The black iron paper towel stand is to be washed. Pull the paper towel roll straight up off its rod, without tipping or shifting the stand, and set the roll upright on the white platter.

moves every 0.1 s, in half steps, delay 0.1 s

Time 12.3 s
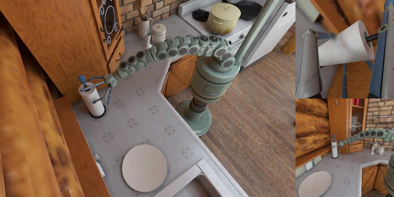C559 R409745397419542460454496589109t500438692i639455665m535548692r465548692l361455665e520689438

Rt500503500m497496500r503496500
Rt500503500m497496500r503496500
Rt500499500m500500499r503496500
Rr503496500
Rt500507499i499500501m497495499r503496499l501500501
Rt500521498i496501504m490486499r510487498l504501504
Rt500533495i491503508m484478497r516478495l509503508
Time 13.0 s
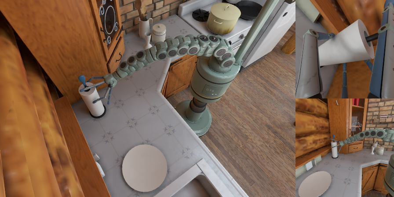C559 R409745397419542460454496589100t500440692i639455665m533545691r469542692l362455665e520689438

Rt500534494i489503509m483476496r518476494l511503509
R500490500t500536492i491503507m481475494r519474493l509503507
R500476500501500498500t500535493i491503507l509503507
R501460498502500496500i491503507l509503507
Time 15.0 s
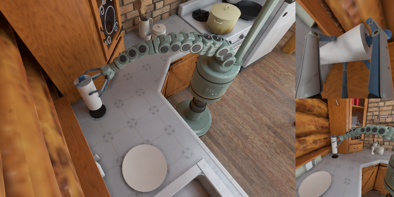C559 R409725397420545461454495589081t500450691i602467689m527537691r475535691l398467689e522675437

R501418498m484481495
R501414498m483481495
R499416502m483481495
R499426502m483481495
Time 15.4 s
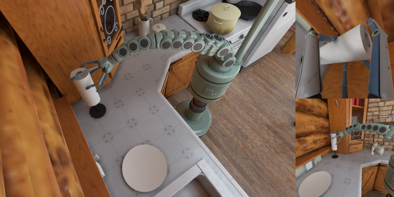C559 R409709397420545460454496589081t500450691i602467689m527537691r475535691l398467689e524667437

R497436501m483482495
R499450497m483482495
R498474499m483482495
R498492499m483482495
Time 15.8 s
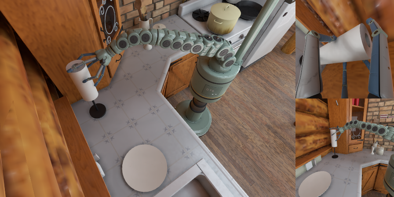C559 R409693397420545461454496589081t500450691i602467689m527537691r475535691l398467689e524666436

Rm483482495
Rm483482494
Rm483482494r515481495
R500498500m483482494e501490503
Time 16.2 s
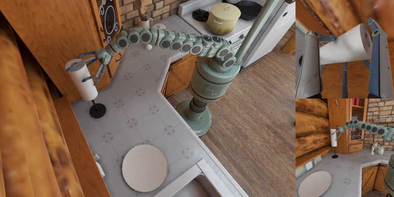C559 R409692397420545461454496589081t500450691i602467689m527537691r475535691l398467689e523666436

R500488500m483482495e501482503
R500478500m483482495e502474501
R500470500m483482495e500468500
R500460500m483482495e500460500
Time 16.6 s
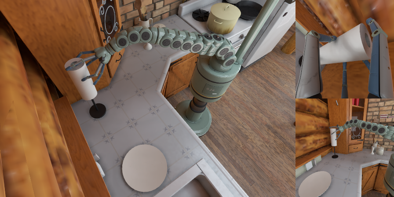C559 R409690397420544460454496589080t500450691i602467689m527537691r475535691l398467689e523663437

R501450503m483482495e500456500
R499442502m482483495e498460499
R500444500m482483495e496460498
R500450500m482483494e500454500
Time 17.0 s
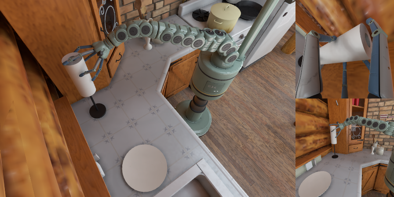C559 R409681397420544460454496589080t500450691i602467689m527537691r475535691l398467689e523655437

R500450500m482483494e500452500
R500452500m482483494e500452500
R500452500m482483495e500452500
R500454500m482483495e502450501
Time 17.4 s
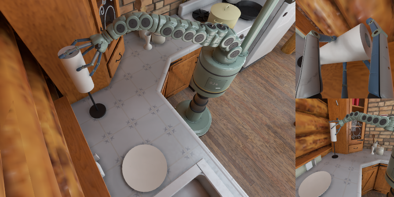C559 R409669397420544460454496589080t500449691i602467689m527537690r475535691l398467689e523645437

R500450500m482483495e500452500
R500452500m482483494e500452500
R500452500m482483494e500454500
R500452500m482483494e500454500
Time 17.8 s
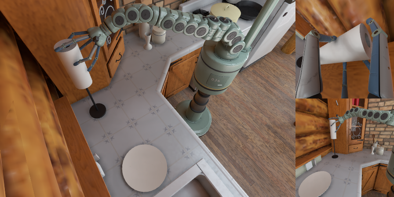C559 R409660397420544460454496589080t500449691i602467689m527537690r475535691l398467689e523635437

R500452500m482483494e500452500
R500454500m482483495e502452501
R500454500m482483495e500452500
R500454500m481483494e502452501
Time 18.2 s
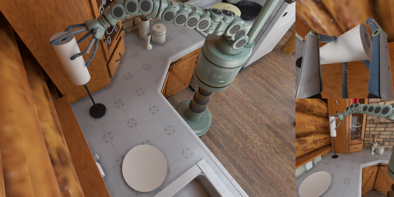C559 R409649397420544460454496589080t500449691i602467689m527537690r475535691l398467689e523625437

R500460500m481483494e502448501
R500468500m481483494e504450500
R502480501m481483494e504466502
Rm481483494
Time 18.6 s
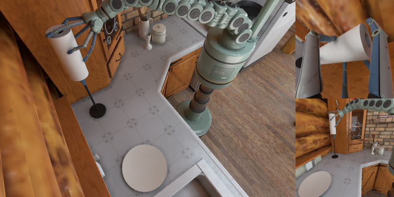C559 R409642397420544460454496589080t500449691i602467689m527537690r475535691l398467689e523614437

Rm481483494
Rm481484494
Rm481484494
Rm481484494
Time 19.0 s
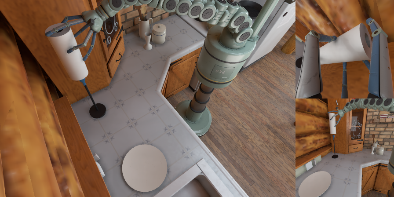C559 R409640397420544460454496589080t500449691i602467689m527537690r475535691l398467689e524613437

Rm481484495
R508496492m481484495
R521492476m481484495
R540490456m481484494
R556492439m481484494
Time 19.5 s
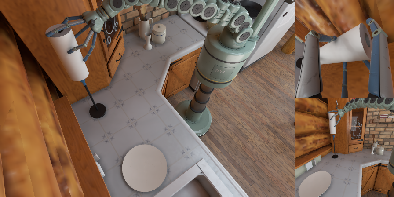C559 R410640396420544460454496589080t500449691i602467689m527537690r475535691l398467689e525610436

R567500428503498499500m481484495
R572508422m481484495
R572516422501496498500m481484495
R572524422m481484495
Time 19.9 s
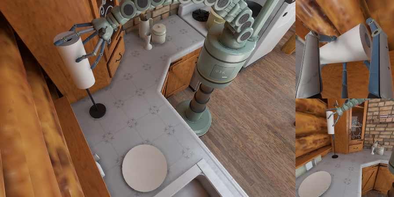C559 R424640380419544460453495588080t500449691i602467689m527537690r475535691l398467689e537598428

R568532425502496496500m481484495
R568540425502494496500m481484495r514480495
R565538428501494498500m481484495r514480495
R566548430501494498500m481484495r514480495
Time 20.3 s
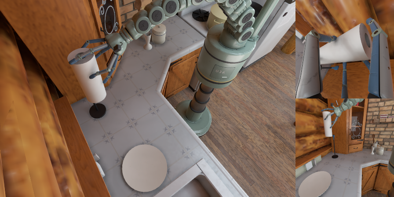C559 R437645366421544458451495587080t500449691i602467689m527537690r475535691l398467689e546594418

R562548430m481484495r514480495
R564558431501496498500m481484495
R560556434501494498500m481484495
R562562435501494498500m481484494
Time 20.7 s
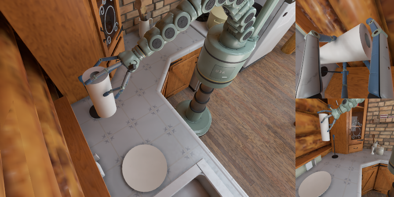C559 R452656348423544454447495585080t500449691i602467689m527537690r475535691l398467689e552597409

R557564437501494498500m481484494
R558566435501494498500m481484494r514480494
R556568439500496500500m481484495r514480494
R555570441500496500500m481484495r514480494
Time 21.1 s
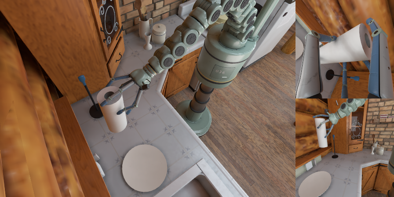C559 R464670334425545451443496582080t500449691i602467689m527537690r475534691l398467689e556603399

R553572442500494500500m481485495r514480494
R552576444501494498500m481485495r514479494
R549578445500496500500m481485495r514479494
R548578447500496500500m481485495r514479494
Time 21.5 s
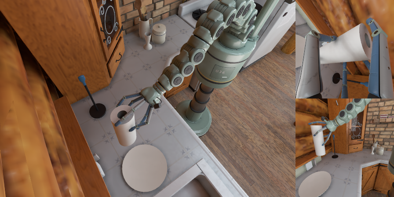C559 R476686322427546449440496580080t500449691i602467689m527537690r475534691l398467689e560614388

R548584448500496500500m481485495r514479494
R544584451500496500500m481485495r514479494
R545588456500496500500m481485495r514479494
R541592459m481485495r514479494
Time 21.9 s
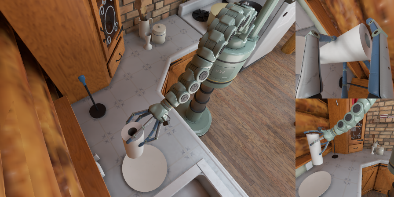C559 R486703310429546447438496579080t500449691i602467689m527537690r475534691l398467689e565627378

R536590461m481485495r514479494
R532586466499498502500m481485495r514479494
R526580474500498500500m481485495r514479494
R519568480m481485495r514479494
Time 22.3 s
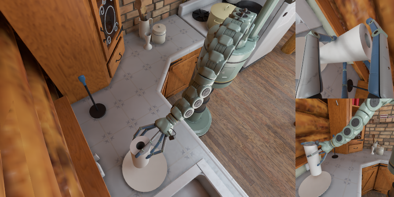C559 R493723302429546446438495578080t500449691i602467689m527537690r475534691l398467689e569645369

R515558485m481485495r514479494
R511548489m481485495r514479494
R506534496m481485495r514479494
R503514499m481485495r514479494
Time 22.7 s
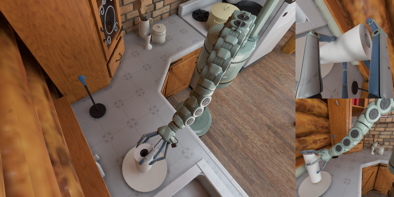C559 R497734298430546446437495578080t500449691i602467689m527537690r475534691l398467689e571657366

Rm481485495r514479494
Rm481485495r514479494
Rm481485495r514479494
Rm481485495r514479494
Rm481485495r514478494
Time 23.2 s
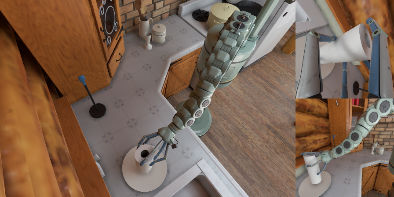C559 R497738298430546446437495578080t500449691i602467689m527537690r475534691l398467689e571659366

R500504500m481485495r514478494
R498516499m481485495r514478494
R499524497m481485495r514478494
R500528500m481485495r514478494
R502526501m481485495r514478494
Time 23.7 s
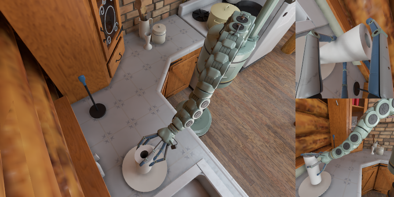C559 R497740298430546446437495578080t500449691i602467689m527537690r475534691l398467689e571662366

R502522501m481485495r514478494
R500516500m481485495r514478494
R500512500m481485495r514478494
R500506500498500499500m481485495r514478494
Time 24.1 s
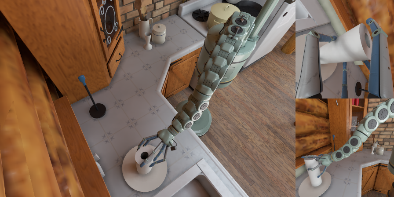C559 R497745298430546446437495578080t500449691i602467689m527537690r475534691l398467689e571667366

Rm481485495r514478494
Rm481485495r514478494
Rm481486495r514478494
Rm481486495r514478494
R500500500t500522497m486489497r511483496
Rt500507499m495496499r504494499
Rt500499500m500501500r500501500
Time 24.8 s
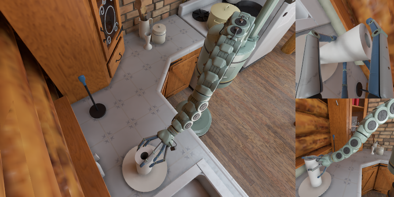C559 R497746298430546445437496578080t500449691i602467689m527537690r475534691l398467689e571668366

R500500500m501501500r499501500
Rt500499500m501501500r499501500
Rm501501500r499501500
Rt500497500i507498497m503505500r496505500l493498497
Rt500491500i521493488m508511501r490514500l479493489
Rt500484500i524492486m512517501r487518500l476492486
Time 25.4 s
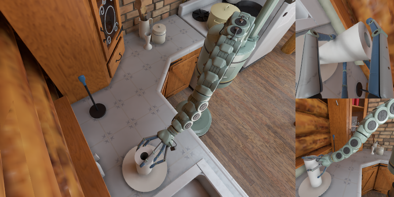C559 R497746298430546445437496578090t500444691i604466689m530541690r472538691l396466689e571668366

Rt500488500i522493485m508511501r491512500l480493486
Rt500497500i515495489m503504500l485495488
Rt500503500i510497492l490497491
R501500503t500501500i505498495m500501500r499501500l494498494
